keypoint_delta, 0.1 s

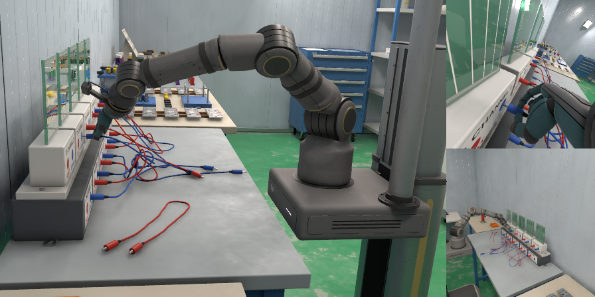R -295 311 1183, -44 90 -4, -9 0 100, 2, tips 13 29 90, 17 49 92, 5 38 53. Base. Camera 439, 1 26 97, 100 -5 0

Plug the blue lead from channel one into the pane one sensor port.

R499500498499500505500500496t502515492i501485490m500500500 B500500500
